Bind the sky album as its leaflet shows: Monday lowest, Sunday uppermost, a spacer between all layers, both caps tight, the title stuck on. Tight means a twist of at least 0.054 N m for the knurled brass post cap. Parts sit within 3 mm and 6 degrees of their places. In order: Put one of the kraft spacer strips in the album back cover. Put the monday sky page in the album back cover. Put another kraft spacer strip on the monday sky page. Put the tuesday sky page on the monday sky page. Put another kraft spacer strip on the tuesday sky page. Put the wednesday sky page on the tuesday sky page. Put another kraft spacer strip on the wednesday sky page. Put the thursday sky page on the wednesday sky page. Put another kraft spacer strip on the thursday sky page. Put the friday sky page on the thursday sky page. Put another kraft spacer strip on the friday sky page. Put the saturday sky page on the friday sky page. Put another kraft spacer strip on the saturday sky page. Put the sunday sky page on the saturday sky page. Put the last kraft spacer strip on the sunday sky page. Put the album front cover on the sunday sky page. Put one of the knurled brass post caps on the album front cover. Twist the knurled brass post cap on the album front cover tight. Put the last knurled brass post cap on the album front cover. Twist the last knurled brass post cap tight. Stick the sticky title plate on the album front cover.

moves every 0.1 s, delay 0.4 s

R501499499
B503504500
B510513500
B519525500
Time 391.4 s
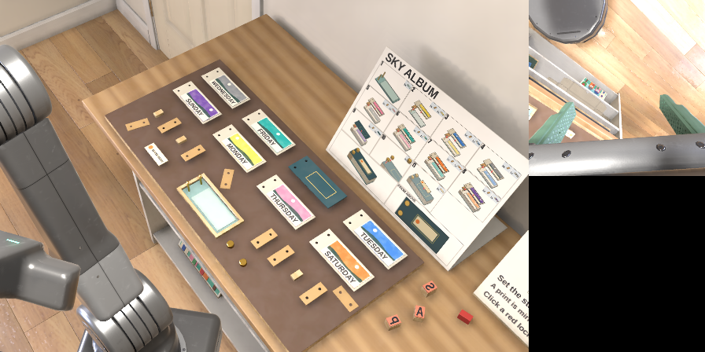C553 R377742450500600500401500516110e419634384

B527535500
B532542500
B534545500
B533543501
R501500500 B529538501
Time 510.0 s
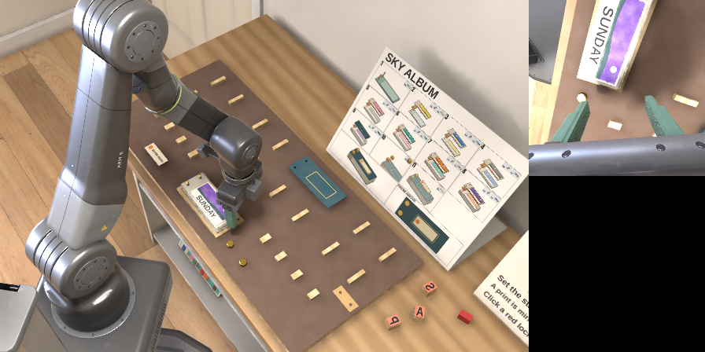C553 R492783438500600501541500591072e453642423

R539502467499476499500
R539503467499476499500
R539503466500477499500
R539503467500477499500
R539504467499476499500
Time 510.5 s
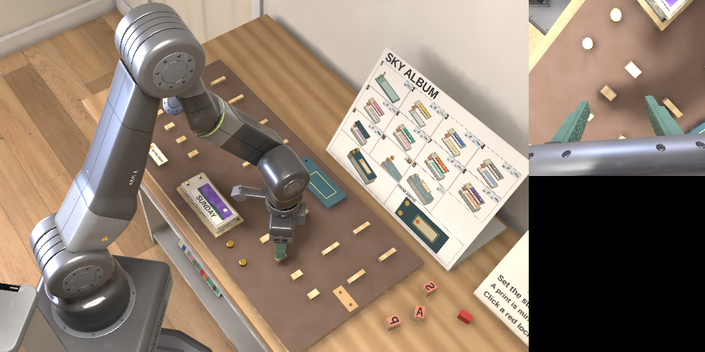C553 R514784420499600501498499600072e467645414

R537506469499477499500
R533506472499480500500
R525506479500486500500
R515505487500493499500
R506502494
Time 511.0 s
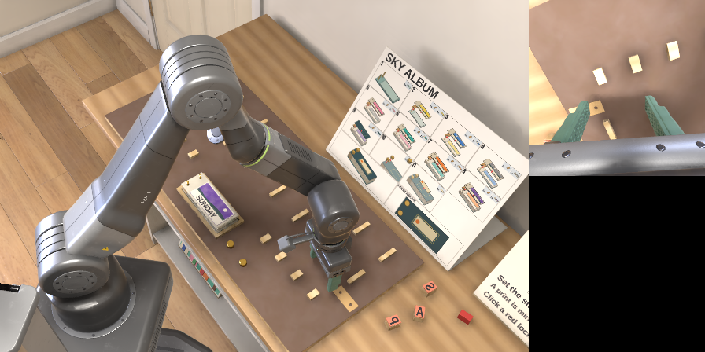C553 R533786404500600501459499591072e478651407

hold
R500499500
hold
hold
hold
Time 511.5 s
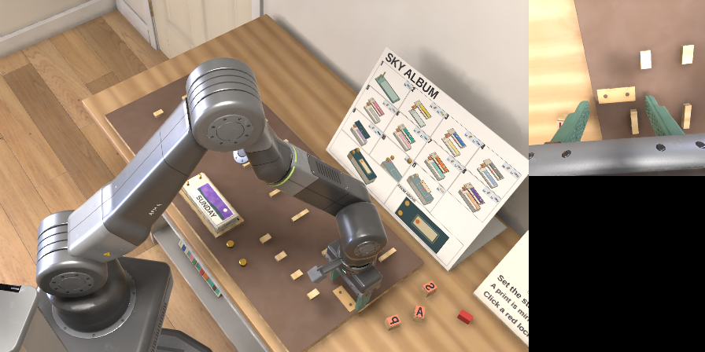C553 R543788395500600500444500583072e486656401

R498500501
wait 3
R499503500
R500507500
R500512500
R500515500
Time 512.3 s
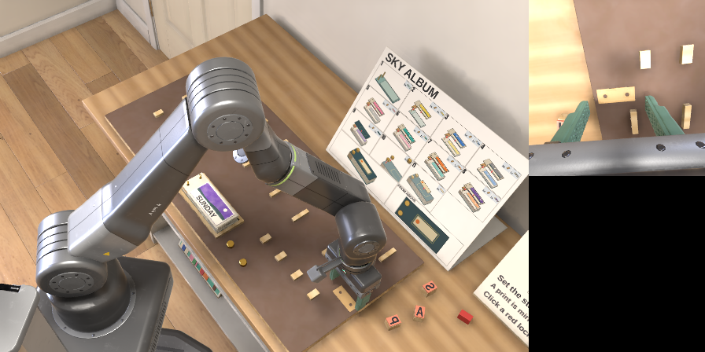C553 R543788396500600500444500583072e486656402

R499514500
R499509500
R498505500
R499503500
hold
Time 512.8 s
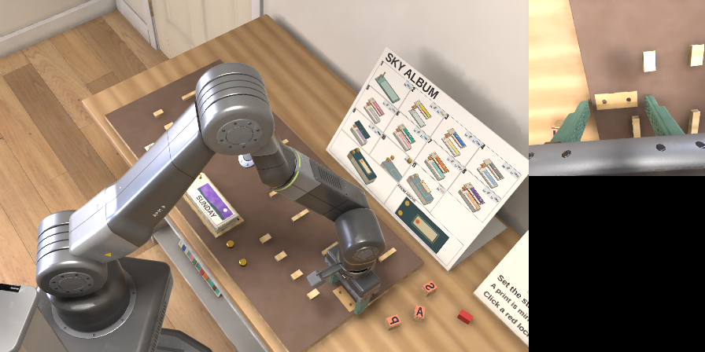C553 R543795396500600500444500583072e490660402

hold
hold
R499499500500500500482
hold
hold
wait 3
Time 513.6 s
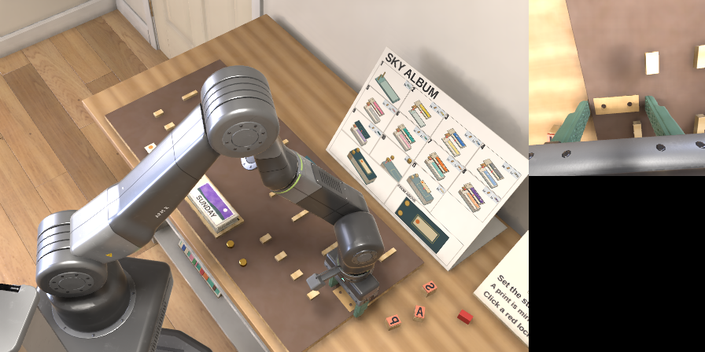C553 R543796395500600500444500583072e491661403

R499498500500500500494
R499492501
R497485502
R490479508500503500500
R482475515500507500500
R472478523500513500500
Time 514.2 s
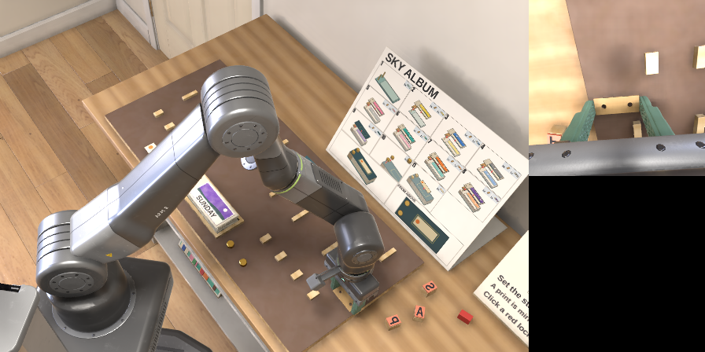C553 R543796395500600500444500583058e491661402

R465484528500519500500
R462490531500522501500
R461493532500522501500
R461495533500521500500
R461497533501521500500
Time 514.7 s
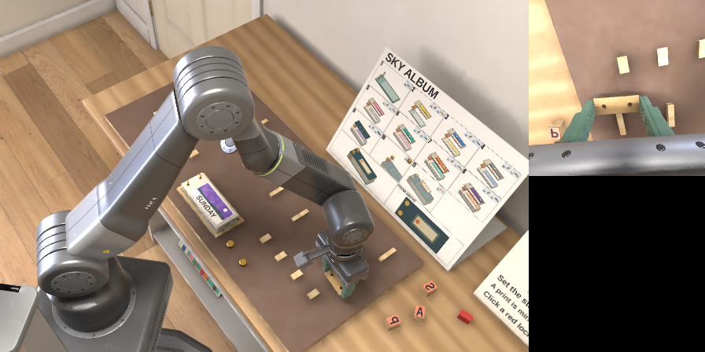C553 R536786402500600500453500588057e480652405

R460498533501522500500
R461499532501522500500
R461499532501522501500
R461500532500522501500
R460500533500522500500
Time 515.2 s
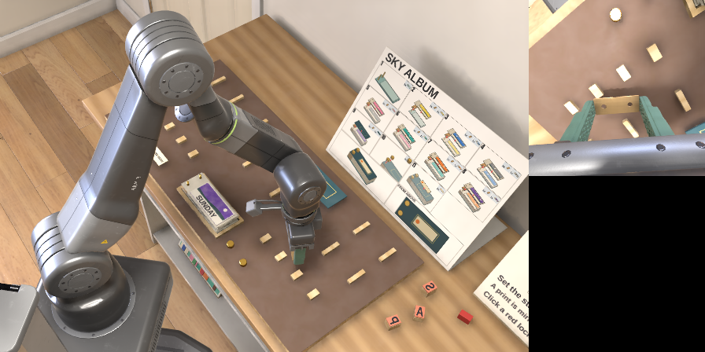C553 R513782421500600500496500600057e463644415

R460501533501522500500
R461501532501522500500
R461501533501522501500
R461501533501522501500
R461501532500522500500
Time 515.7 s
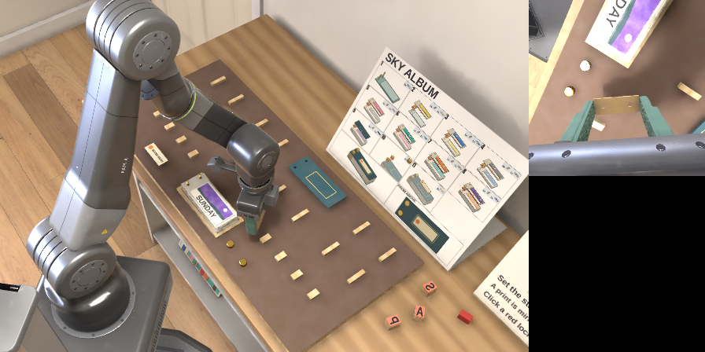C553 R492782439501600499537500593057e450641424

R463501531500521500500
R466501528501518501500
R475501521501512501500
R484501514501506500500
R493500507
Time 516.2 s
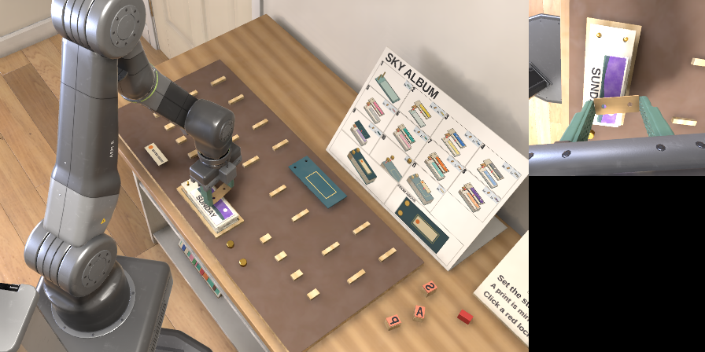C553 R473783455501600499568500573057e440641431

R498499502
hold
hold
hold
hold
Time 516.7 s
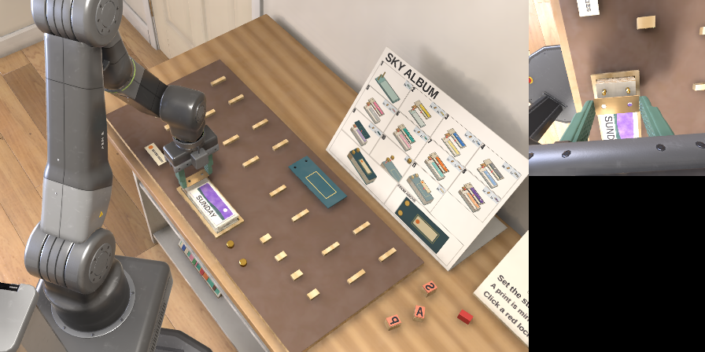C553 R461784465501600500581500558057e433641436

R500500499
hold
R500500499
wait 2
R497501502
R495503505
R495504505
R497505503
R498504501
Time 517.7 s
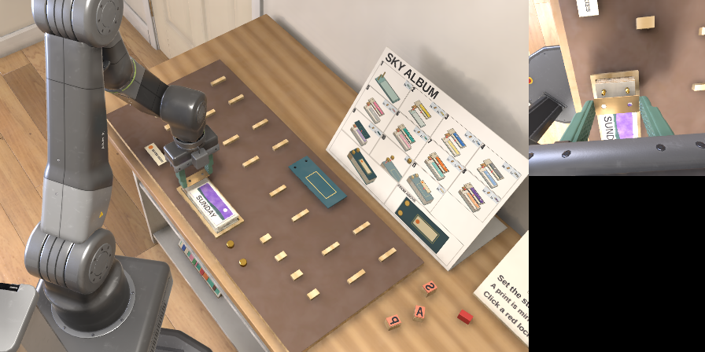C553 R461784465500600500581500558057e433642436

R499504500
R500504499
R500505499
R500505499
R499506499
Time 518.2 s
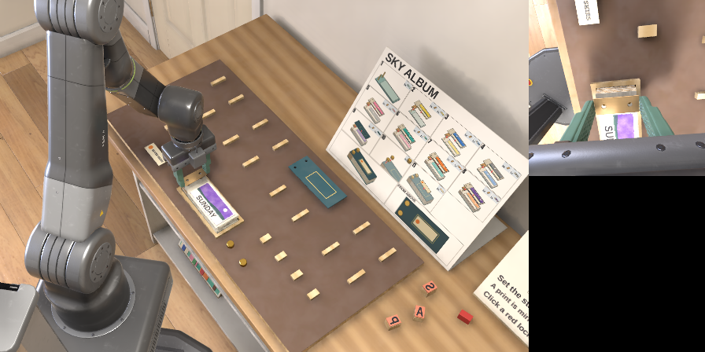C553 R460786467500600500581500559057e433643439

R499505499
R500503499500501500515
hold
hold
hold
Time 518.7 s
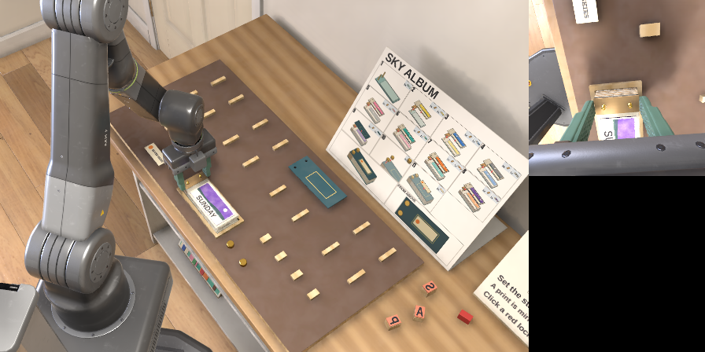C553 R460789467500600500581500559057e434645442

hold
R499500500
hold
hold
hold
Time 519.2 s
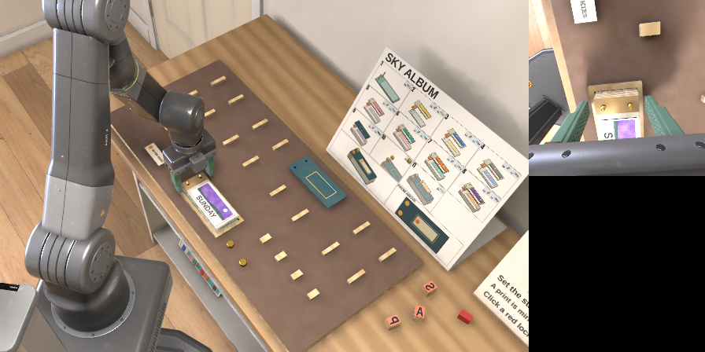C553 R460790467500600500582500558072e434645443

R502492499
R507485500
R519482502
R532483505
R543488507
R548493507500499500500
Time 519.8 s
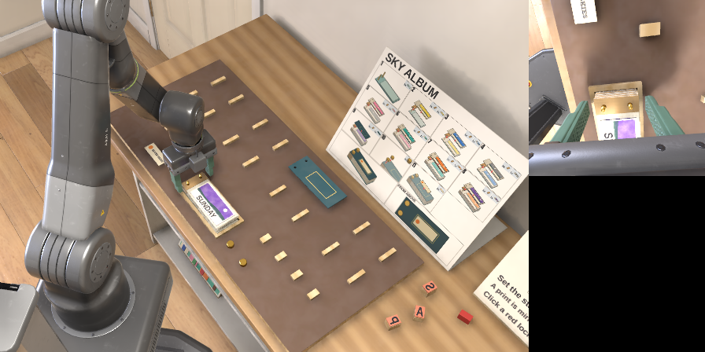C553 R461788467500600500582500558072e434644440

R550497507
R551500508
R551502508
R550503507
R550505507
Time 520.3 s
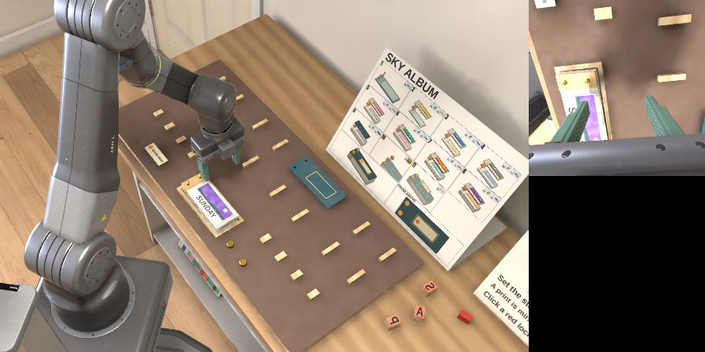C553 R481781470500600500581500559072e445645438

R550506507
R547508507
R542509507
R531509505
R519507502
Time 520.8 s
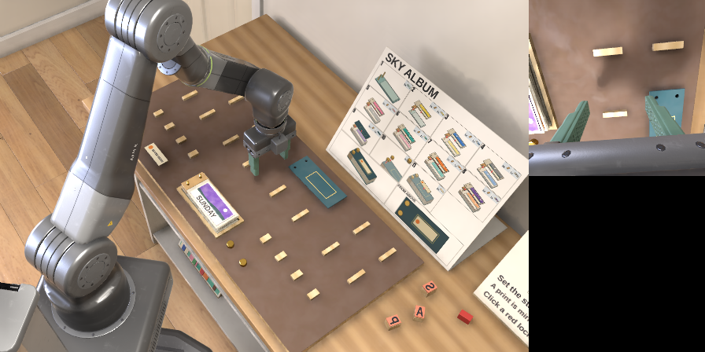C553 R506783474500600500581500559072e458653441

R508504500
hold
hold
hold
hold
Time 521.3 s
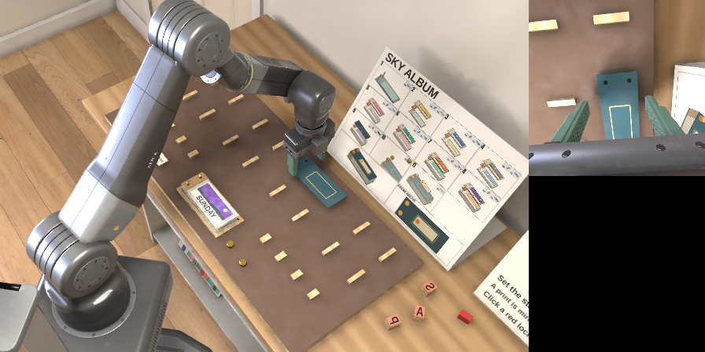C553 R527788477500600500581500559072e471663444

R499499500500499500500
R498498500
hold
hold
hold
R498503499
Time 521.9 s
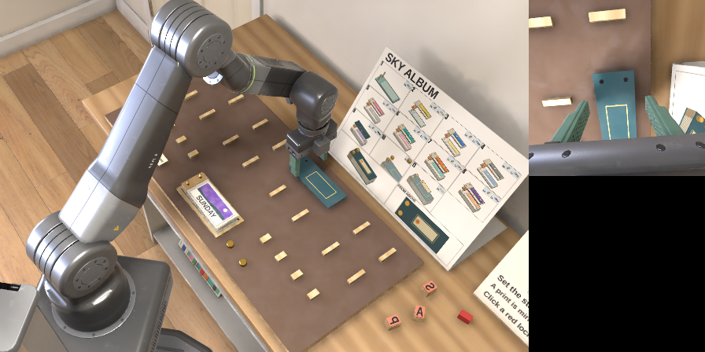C553 R527788478500600500581500559072e471663445

R498506498
R498510498
R499512499
R499511499
R499508499
hold
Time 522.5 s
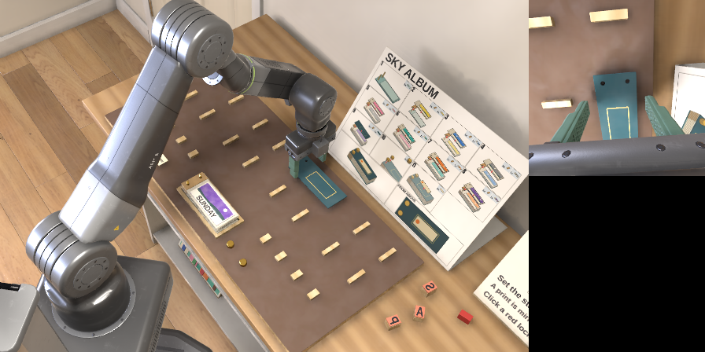C553 R526791477500600500581500559072e472664445

hold
hold
R499499500500500500481
hold
hold
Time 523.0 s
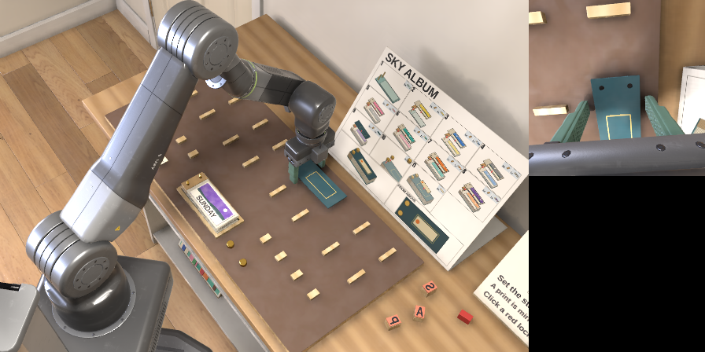C553 R526795477500600500581500559072e473666447

hold
hold
hold
R499495499
R498488499500500499494
R493481497
